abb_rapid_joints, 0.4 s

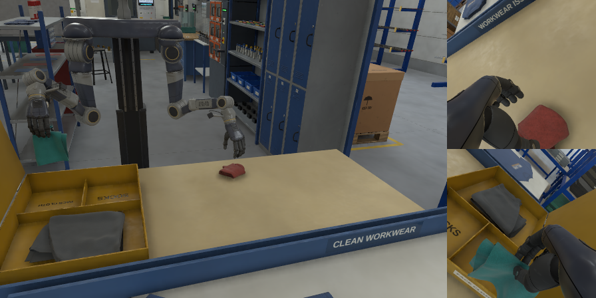R joints 25 6 27 126 33 -106 -44, 344 -347 282, 5 1 -100, 99 14 5, 6, tips 14 39 123, 21 60 125, 4 61 125, -13 56 122, -28 57 109. L joints 85 8 -41 97 18 -76 -23, 370 444 139, -12 -6 -99, -94 -32 13, 73, tips 15 -3 124, 21 -91 125, 4 -91 125, -12 -91 121, -28 -93 108. Torso joints 750. Base. Camera 1746 -30 809, -87 28 -41, 29 96 4
T_ROB_R: MoveAbsJ [25.1,6.2,26.7,125.7,32.9,-106.1,-43.7], vmax, fine, tool0;
T_ROB_R: g_MoveTo 6.4;
T_ROB_R: Set_thumb [13.8,39.2,122.6];
T_ROB_R: Set_index [21.2,59.9,125.2];
T_ROB_R: Set_middle [3.8,61.2,124.9];
T_ROB_R: Set_ring [-13.0,56.4,122.3];
T_ROB_R: Set_little [-27.9,57.3,109.3];
T_ROB_L: MoveAbsJ [84.6,8.4,-40.7,96.9,18.4,-76.4,-23.5], vmax, fine, tool0;
T_ROB_L: g_MoveTo 73.2;
T_ROB_L: Set_thumb [14.8,-2.7,124.5];
T_ROB_L: Set_index [21.3,-90.7,125.0];
T_ROB_L: Set_middle [3.7,-91.0,125.2];
T_ROB_L: Set_ring [-12.2,-91.0,121.3];
T_ROB_L: Set_little [-27.6,-93.0,107.8];
Set_torso [750.5];
Set_base [0.0,0.0,0.0];

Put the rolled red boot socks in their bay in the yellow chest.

T_ROB_R: MoveAbsJ [25.1,6.2,26.7,125.7,32.9,-106.1,-43.6], vmax, fine, tool0;
T_ROB_R: g_MoveTo 0.0;
T_ROB_R: Set_thumb [16.9,52.3,117.5];
T_ROB_R: Set_index [20.9,50.7,122.2];
T_ROB_R: Set_middle [4.7,56.5,123.0];
T_ROB_R: Set_ring [-12.8,55.5,122.1];
T_ROB_L: MoveAbsJ [83.1,15.7,-42.2,84.8,16.1,-72.9,-13.3], vmax, fine, tool0;
T_ROB_L: Set_thumb [14.9,-2.3,124.3];
T_ROB_L: Set_index [21.3,-90.9,125.0];
T_ROB_L: Set_middle [3.7,-91.2,125.2];
T_ROB_L: Set_ring [-12.2,-90.8,121.1];
T_ROB_L: Set_little [-27.5,-92.3,107.6];
Set_base [0.0,0.1,0.0];
